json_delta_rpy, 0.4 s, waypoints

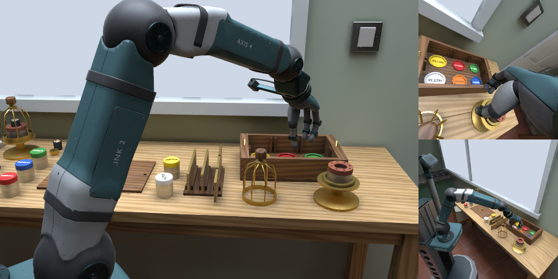R 656 87 149, 1 -1 -100, 99 13 1, 42, tips 15 17 125, 24 75 126, 6 75 126. Camera -57 -495 516, 55 74 -38, 80 -60 -1

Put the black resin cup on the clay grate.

{"arm": {"position": {"x": -75.1, "y": 136.3, "z": 1.1}, "rotation": {"roll": -1.6, "pitch": -0.4, "yaw": 17.4}, "grip": 0.41, "thumb": {"thumb_x": 0.0, "thumb_y": 1.6, "thumb_z": 0.0}, "index": {"index_x": 0.0, "index_y": -1.2, "index_z": 0.0}, "middle": {"middle_x": 0.0, "middle_y": -1.6, "middle_z": -0.5}}}
